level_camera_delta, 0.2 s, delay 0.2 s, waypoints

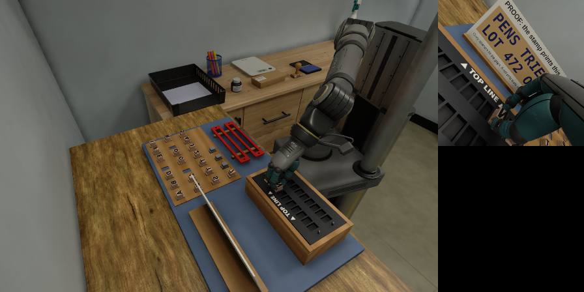R 133 451 387, -8 100 2, -86 -6 -50, 1, tips 18 26 104, 18 51 105, 4 28 69. Base. Camera 550, -1 65 76, 100 1 0

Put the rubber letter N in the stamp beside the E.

R498503501497500496499t500505499i500495498m500500500 B500500500
